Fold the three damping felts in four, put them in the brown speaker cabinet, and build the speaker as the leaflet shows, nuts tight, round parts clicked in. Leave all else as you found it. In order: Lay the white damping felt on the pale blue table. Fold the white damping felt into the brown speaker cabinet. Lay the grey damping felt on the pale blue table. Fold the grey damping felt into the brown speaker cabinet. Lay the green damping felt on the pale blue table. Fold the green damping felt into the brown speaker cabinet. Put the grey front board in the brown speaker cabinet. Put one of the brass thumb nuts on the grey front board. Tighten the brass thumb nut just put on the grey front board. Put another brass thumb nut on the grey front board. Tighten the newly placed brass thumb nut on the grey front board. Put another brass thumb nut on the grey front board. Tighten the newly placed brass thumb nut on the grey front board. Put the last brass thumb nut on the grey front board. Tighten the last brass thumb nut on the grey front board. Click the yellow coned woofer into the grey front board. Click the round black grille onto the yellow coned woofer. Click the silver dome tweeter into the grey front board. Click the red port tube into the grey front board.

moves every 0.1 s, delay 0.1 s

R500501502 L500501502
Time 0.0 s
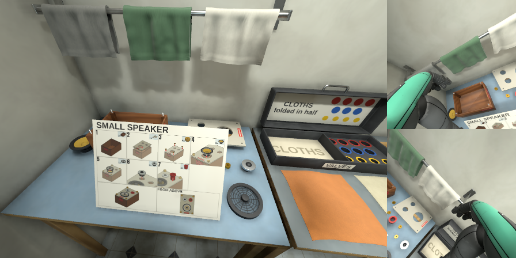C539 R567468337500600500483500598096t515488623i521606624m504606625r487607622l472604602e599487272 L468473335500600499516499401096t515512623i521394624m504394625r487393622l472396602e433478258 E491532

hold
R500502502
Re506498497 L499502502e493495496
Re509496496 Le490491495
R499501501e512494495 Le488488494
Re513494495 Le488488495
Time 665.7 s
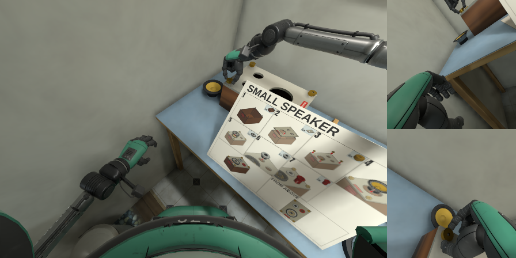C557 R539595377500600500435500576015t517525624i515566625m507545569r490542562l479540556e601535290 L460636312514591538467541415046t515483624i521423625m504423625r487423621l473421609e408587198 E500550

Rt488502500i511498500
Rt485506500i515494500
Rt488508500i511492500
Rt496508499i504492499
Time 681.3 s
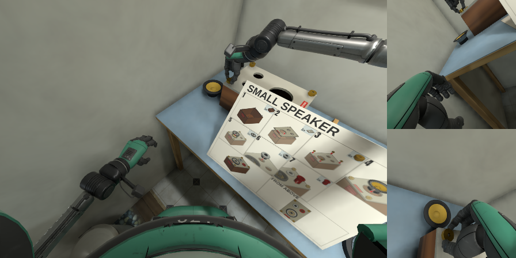C557 R539595377499600499463500593011t514528624i515563625m506545563r490543556l478542551e601533290 L460636312514591538467541415046t515483624i521423625m504423625r487423621l473421609e408587198 E500550

R499500499501510499500
R499500499501511499500
R499500499500512500500
R500500499500512500500
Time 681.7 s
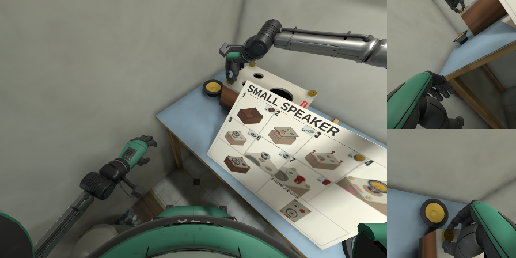C557 R539595377499600500476500597012t513527624i515563625m506545563r490543556l478542551e601532291 L460636312514591538467541415046t515483624i521423625m504423625r487423621l473421609e408587198 E500550

R500500499500510500500
R499500499500507500500
R498500499500505500500
R498500499500504499500t506514497i502487496
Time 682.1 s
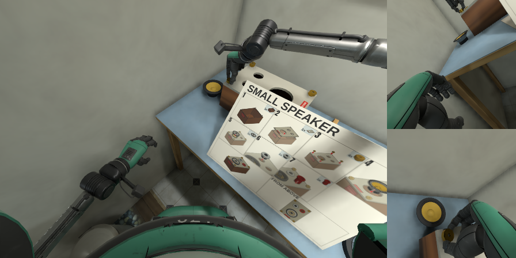C557 R539595377499600500488500599012t512527624i515563625m506545563r490543556l478542551e599532292 L460636312514591538467541415046t515483624i521423625m504423625r487423621l473421609e408587198 E500550

R499500499500504499500
R499500499500504500500
R499500499500504500500
R499500499500504500500
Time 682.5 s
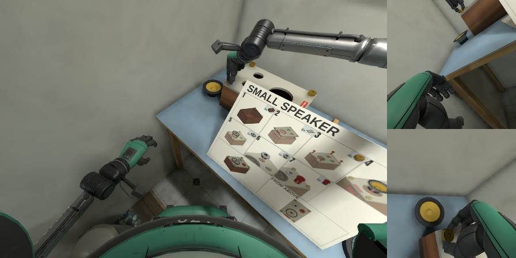C557 R539595377499600499494501600012t513528624i516563626m506545563r490543556l478542551e598532292 L460636312514591538467541415046t515483624i521423625m504423625r487423621l473421609e408587198 E500550

R499500499501504500500
R499500499501506500500
R499500499500509500500
R499500499500511500500
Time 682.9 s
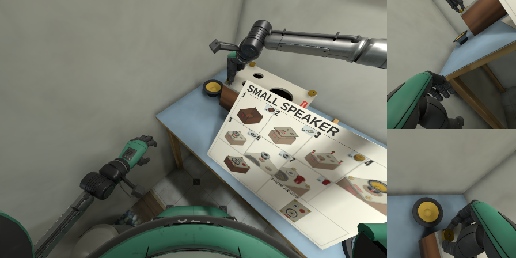C557 R539595377499600500501500600011t514528624i516563625m506545563r490543556l478542551e598532293 L460636312514591538467541415046t515483624i521423625m504423625r487423621l473421609e408587198 E500550

R498500499500511499500
R498500499500511499500
R499500499500511500500
R499500499500512500500t507513496
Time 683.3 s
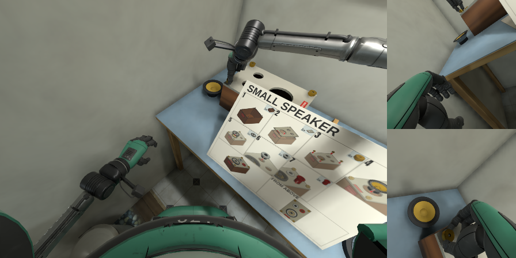C557 R538595377499600500517500599011t512528624i516562625m506545563r490543556l478542551e595532294 L460636312514591538467541415046t515483624i521423625m504423625r487423621l473421609e408587198 E500550

R499500499500512500500
R499500499500512500500
R499499499500510500500
R499499499500507499500
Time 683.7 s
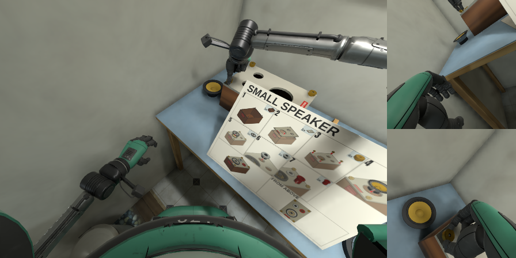C557 R538595377499600500533501595010t512528624i516562625m506545563r490543556l478542551e592533296 L460636312514591538467541415046t515483624i521423625m504423625r487423621l473421609e408587198 E500550

R499500499500497500500
hold
Rt509513497i501489497
hold
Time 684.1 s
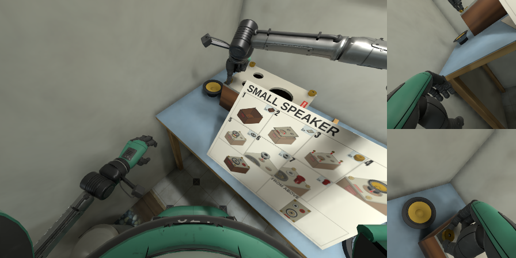C557 R539595377499600500531501595011t513528624i516562625m506545563r490543556l478542551e592533296 L460636312514591538467541415046t515483624i521423625m504423625r487423621l473421609e408587198 E500550

hold
Rt504507498i500494498
Rt499500500i500500499
Rt500499500i500501500
Rt500498500i500501500
Rt501498500i500502500
Rt501497500i500502500
Rt500499500i500502500
Rt501500500i500503500m500499504r500499502l500499501
Rm500500506r500498506l501498505
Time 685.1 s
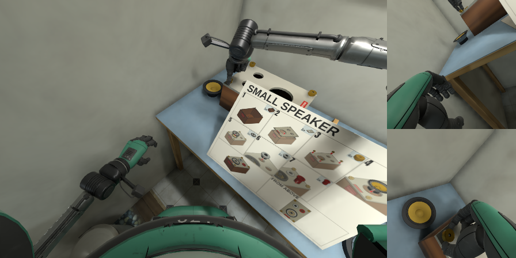C557 R538595377499600500531501595016t513524624i516566625m506545563r490543556l478542551e592533296 L460636312514591538467541415046t515483624i521423625m504423625r487423621l473421609e408587198 E500550

Rm500500506r500499505l500499504
Rt501501500i499500500r500499503l501499506
Rm500500502r500500502
Rm500500502l501499504
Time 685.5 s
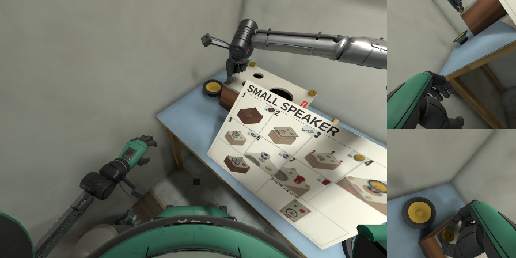C557 R538595377499600500531501595017t514525624i516568625m506545569r490541561l478540556e592533296 L460636312514591538467541415046t515483624i521423625m504423625r487423621l473421609e408587198 E500550

R499501499m500500502r500500502l500500502
R500501498501499499500m500500502r499500502
R500502498m500500502
R500502498r500500502
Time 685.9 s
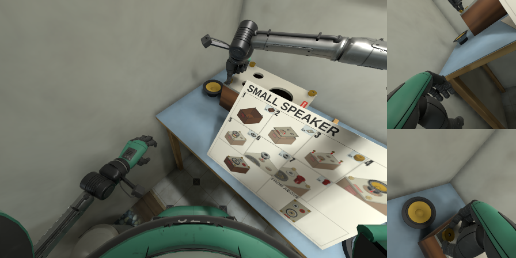C557 R539595376500600500531500595016t514526624i515568625m507545572r490541564l479539559e593533296 L460636312514591538467541415046t515483624i521423625m504423625r487423621l473421609e408587198 E500550

R499502498500500499500
R499501499m500499501
Rr500499501
Rm500499501
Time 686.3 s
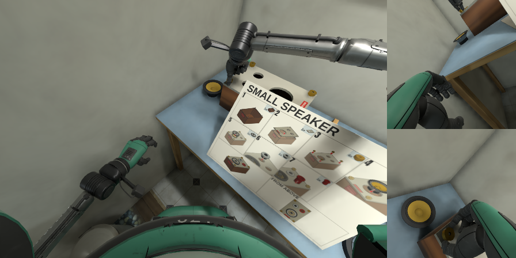C557 R539596376500600500531500595016t514526624i515568625m507544573r490541565l479539559e593533296 L460636312514591538467541415046t515483624i521423625m504423625r487423621l473421609e408587198 E500550

hold
Rt500504500i500495500
hold
Ri500495500
Rt501500500i500498500
Rt502515496i503484495m500500499r500501498l500500499
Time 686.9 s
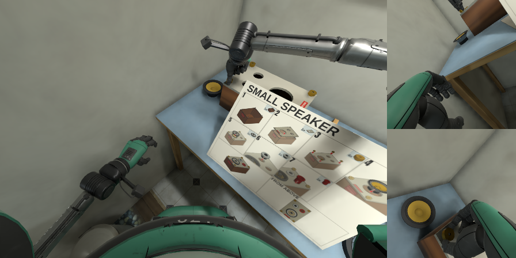C557 R539596376500600500531500595010t515528624i515564626m507543574r490540566l479539559e593533296 L460636312514591538467541415046t515483624i521423625m504423625r487423621l473421609e408587198 E500550

Rt504530488i506470486m500500497r500500497l500500497
Rt505539481i508462479r500500497l501500497
Rm500500497r500500497
Rt506539481i508463480m500500497r500500497l501501498
Rm500500497r500500497l501501498
Rm500500497r500500497l500500498
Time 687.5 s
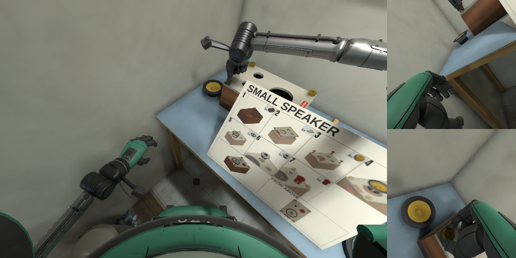C557 R539596376500600500530500595008t514530624i515562625m507544570r490540562l479540556e593533296 L460636312514591538467541415046t515483624i521423625m504423625r487423621l473421609e408587198 E500550

Rm500500497r500500497l500500498
hold
R499500499500501500500m500500497r500501498l500501498
R499500499500503500500
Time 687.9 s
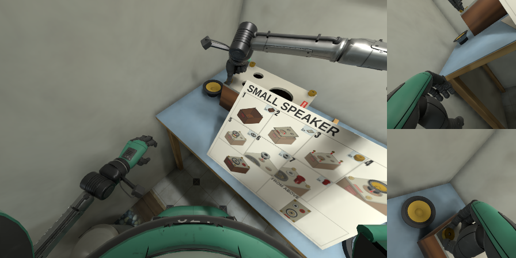C557 R539596376500600500530500595008t514530624i515562625m507544566r490540558l479540553e593533296 L460636312514591538467541415046t515483624i521423625m504423625r487423621l473421609e408587198 E500550

R499500499500505500500
R499500499500507500500m500501498r499501499l500501499
R499500499500507500500
R500500499500506500500
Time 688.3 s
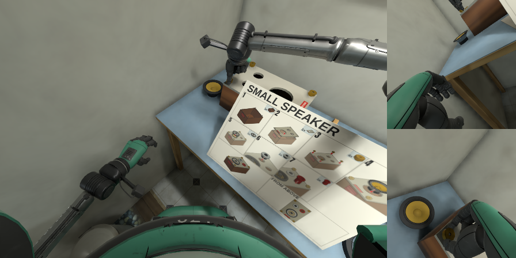C557 R539596376500600500537500593008t512530624i515562625m507544563r490541557l478541551e592533296 L460636312514591538467541415046t515483624i521423625m504423625r487423621l473421609e408587198 E500550

R500500499500506500500t509538481r500502499
R500500499500507500500
R500500499500507499500
R500500499500506499500
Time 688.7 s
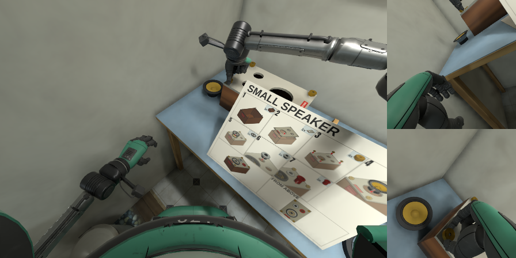C557 R539596376500600500545500589008t511530624i516562625m507545563r490543556l478542551e590534297 L460636312514591538467541415046t515483624i521423625m504423625r487423621l473421609e408587198 E500550

R500500499500506500500
R500499499500507500500t512539481
R500499498500506500500
R500500498500504500500
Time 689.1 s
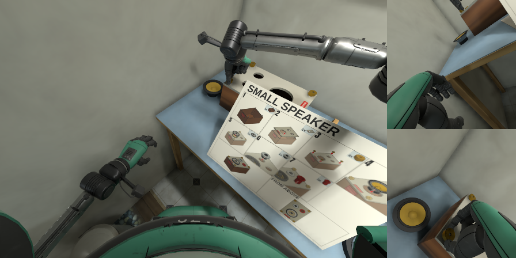C557 R539596376500600500553500585008t510530623i516562625m507545563r490543556l478542551e588534298 L460636312514591538467541415046t515483624i521423625m504423625r487423621l473421609e408587198 E500550

R500500498500503500500
R500499498500503499500
R500499498500503499500t514539481
R500500499500503500500
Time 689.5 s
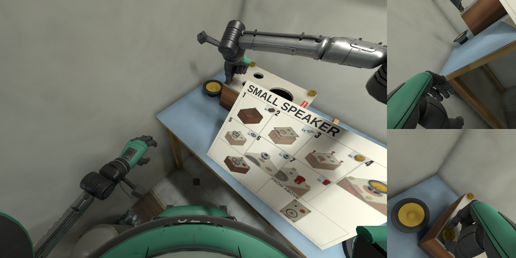C557 R539596376500600500555500583008t510530623i516562625m507545563r490543556l478542551e587534299 L460636312514591538467541415046t515483624i521423625m504423625r487423621l473421609e408587198 E500550

Re503496499
R500499498500503500500t516539480
R500500498500503500500
R500499498500503500500
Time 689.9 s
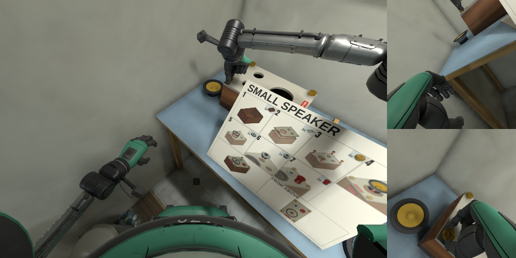C557 R539596376500600500558500582008t510530623i517562625m507545563r490543556l478542551e586533299 L460636312514591538467541415046t515483624i521423625m504423625r487423621l473421609e408587198 E500550

R500499498500503500500
R500500499500503500500
R500500499500503500500
R499500498500500500500t517540480i507464481
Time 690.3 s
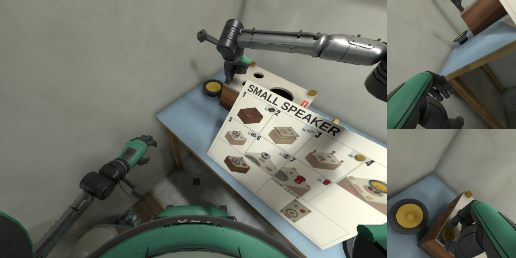C557 R539596376500600500560500580008t510530623i517562625m507545563r490543556l478542551e585533299 L460636312514591538467541415046t515483624i521423625m504423625r487423621l473421609e408587198 E500550

hold
hold
hold
hold
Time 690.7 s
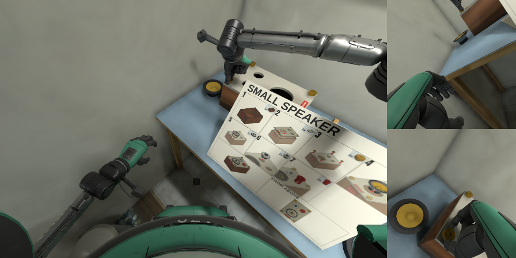C557 R539596376500600500559500581009t511530624i516563625m507545563r490543556l478542551e586533299 L460636312514591538467541415046t515483624i521423625m504423625r487423621l473421609e408587198 E500550

Rt513528489i504475489
Rt503507498i500494498
Rt500499500i500501500
R499500499t500499500i500501500
Rt501498500i500501500
Rt501498500i500502500
Rt502493500i500506500m500499503r500499502l500499501
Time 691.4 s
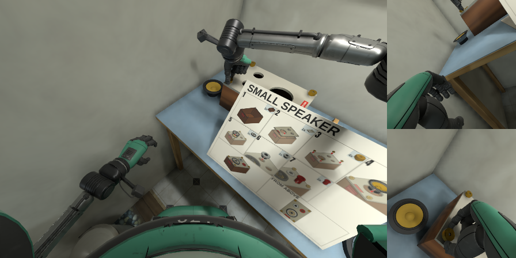C557 R539596376500600500560500580013t510527624i516566625m507545563r490543556l478542551e585533299 L460636312514591538467541415046t515483624i521423625m504423625r487423621l473421609e408587198 E500550

Rt503491500i499511499m500499506r500497503l500500503
Ri499508500m499500507r500499505l500499504
Rt502497500i499503500m499500506r500499503
R499500499t502500500m500500505r500500502l501498505
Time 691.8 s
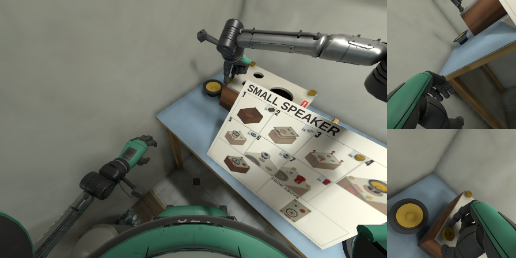C557 R539596376500600500560500580025t513519624i515575625m507544568r490541559l478541554e585533299 L460636312514591538467541415046t515483624i521423625m504423625r487423621l473421609e408587198 E500550

Rm500500504r500500502l501498503
Rt501501501r500500502l501499503
Rr500500502
Rr500500502
R499499499r500500502l500500501e506504497 L499499499
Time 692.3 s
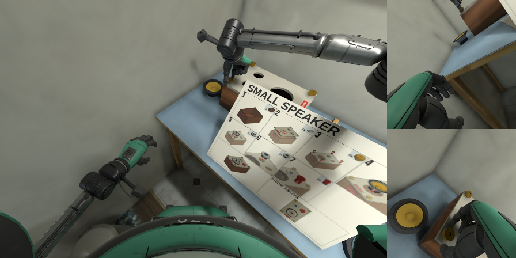C557 R539596376500600500560500580025t515519625i515575625m506544574r490541563l479539559e585533299 L460636312514591538467541415046t515483624i521423625m504423625r487423621l473421609e408587198 E500550

R498492499501499500500r500500502e507518494 L499493500e504497500
R498483499e505527490 L499484500e503489500
R499476499e499526488 L499478499501500500500e503483500
R500478498e493523487 L499479498e503481500
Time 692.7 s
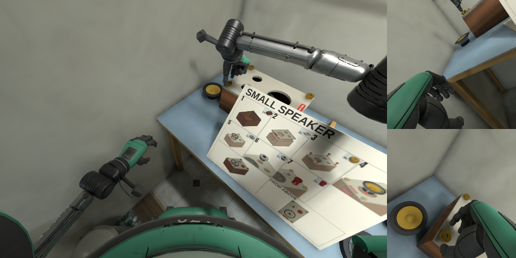C556 R538595378499600501559500581025t515520625i515575625m506544574r490541565l479539560e586543299 L460635314514591538467541415046t515483624i521423625m504423625r487423621l473421609e407589199 E500550

R499485499r500499501e489523487 L498485498500500500500e503484500
Re487527488 L498493499e503492501
R499503499499501499500e491523492 Le504500501
Re499513495
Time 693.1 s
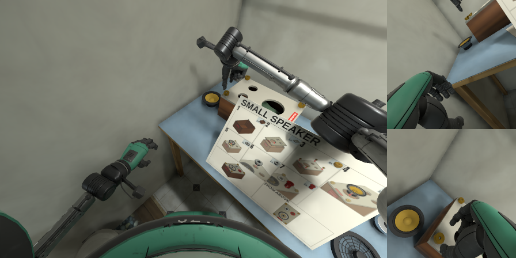C555 R539597381499600500559500581025t515520625i515575625m506544574r490540566l479539560e580560298 L459637316514591538467541415046t515483624i521423625m504423625r487423621l473421609e407589203 E500550

hold
R499499500501500500500
hold
Rt500496500i500505500m500500502
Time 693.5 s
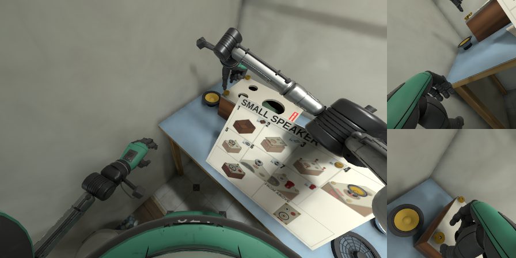C555 R539597380500600500560500580025t515520625i515575625m506544574r490540566l479539560e579563297 L459637316514591538467541415046t515483624i521423625m504423625r487423621l473421609e407588202 E500550

R498500499t500481501i501521498m499505515r500498506l500500502
Rt498464496i501535493m498534538r498515534l500502521
Rt499455485i505541486m498564536r496554548l496528543
Rt500463482i504533485m499576516r496583530l490569533
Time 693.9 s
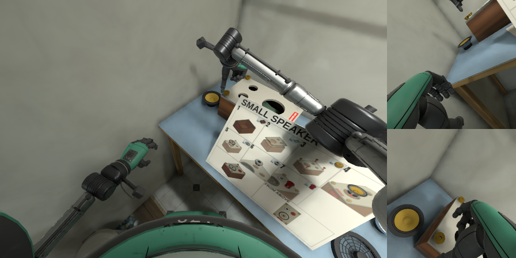C555 R539597380500600500560500580074t514493624i516603621m505561605r489544590l479538574e579563297 L459637316514591538467541415046t515483624i521423625m504423625r487423621l473421609e407588202 E500550

Rt499480486i504520488m500550498r500568506l488579503
Rt501492492m500525493r501540489l494553484
Rm500510496r501517492l500522483
Rm500505497r500508495l502508491
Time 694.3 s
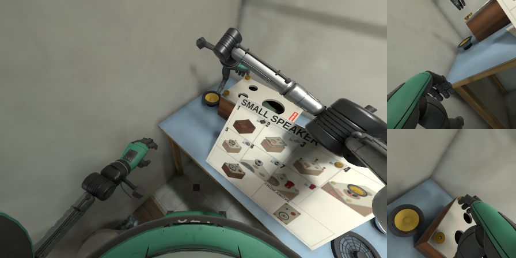C555 R539597380500600500560500580096t514464607i521629607m504627610r488626608l468620590e579563297 L459637316514591538467541415046t515483624i521423625m504423625r487423621l473421609e407588202 E500550

B504504499
B512512497
B521521495
B524525494
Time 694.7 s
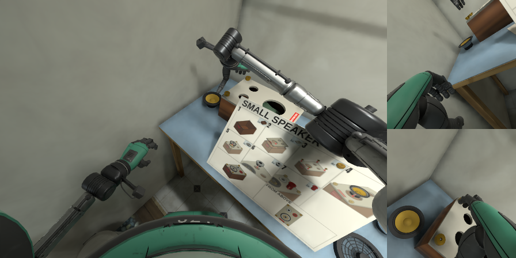C554 R538596381499600501560500580096t515464606i521630607m504630608r487631604l469625583e577563298 L459636317514591539467541415046t515483624i521423625m504423625r487423621l473421609e405588204 E500550

L496504502499500499500 B521521495
B511511497
hold
hold
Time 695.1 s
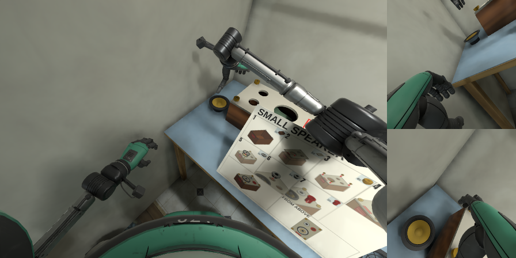C555 R539597380501600500560500580096t515464606i521630607m504630608r487631604l469625583e581563295 L460638315515591537467540415046t515483624i521423625m504423625r487423621l473421609e409588200 E500550

L502498496
hold
hold
hold
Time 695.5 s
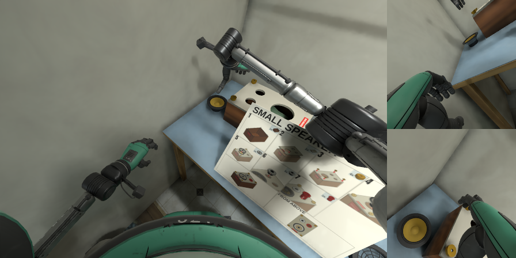C555 R539597381500600501560500580096t515464606i521630607m504630608r487631604l469625583e578563297 L459637316514591538467541415046t515483624i521423625m504423625r487423621l473421609e406588203 E500550

hold
hold
hold
hold
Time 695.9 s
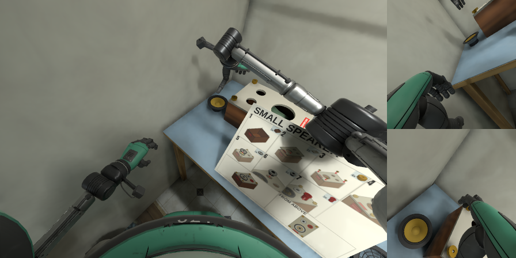C555 R539597380500600500560500580096t515464606i521630607m504630608r487631604l469625583e578563297 L459637316514591538467541415046t515483624i521423625m504423625r487423621l473421609e406588203 E500550

Re507495500
Re513484502
Re516474504
Re516470504
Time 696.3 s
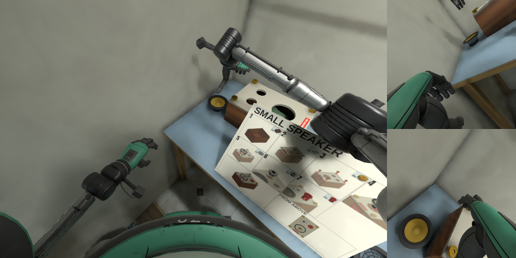C555 R539597380500600500560500580096t515464606i521630607m504630608r487631604l469625583e580560297 L460637316515591538467541415046t515483624i521423625m504423625r487423621l473421609e407588202 E500550

Re513469504
Re511468503
Re509468502
Re506468502
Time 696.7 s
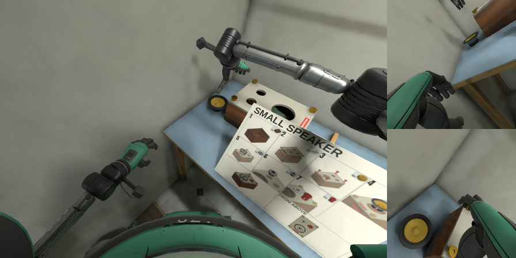C555 R538597380500600500560500580096t515464606i521630607m504630608r487631604l469625583e584548300 L459637316515591538467541415046t515483624i521423625m504423625r487423621l473421609e407588202 E500550

Re505468501
Re502467501
Re499466500
Re497467499
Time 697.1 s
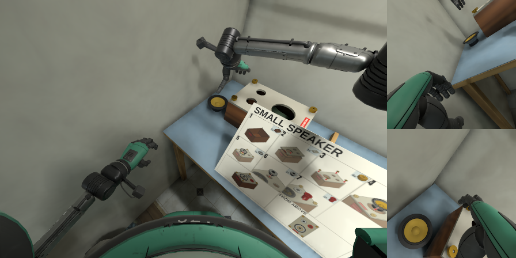C555 R539597380500600500560500580096t515464606i521630607m504630608r487631604l469625583e583534301 L459637316515591538467541415046t515483624i521423625m504423625r487423621l473421609e406588202 E500550

Re495468498
R500501499e491469499
Re489469498 Le504503500
Re487471497
